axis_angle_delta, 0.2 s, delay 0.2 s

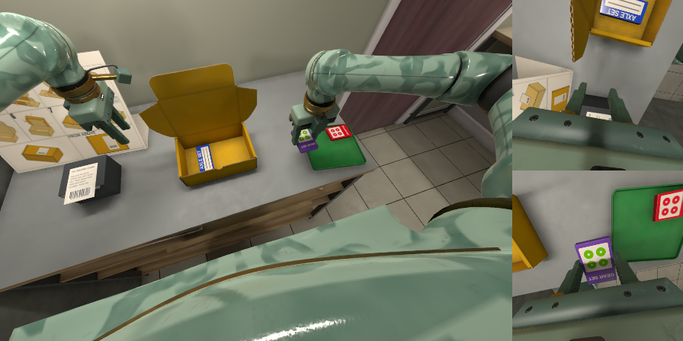R 423 -261 113, 1 -1 -100, -1 -100 1, 54. L 539 223 176, 0 -1 -100, -100 2 0, 40. Base. Camera 139 -19 546, 45 -14 -88, -30 -96 0

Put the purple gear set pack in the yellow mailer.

right position: 2.4 9.7 0.1; rotation: 0.97 -0.05 0.25 0.2; gripper: 5.1
left position: 0.0 0.0 0.0
base: 0.0 0.0 0.0
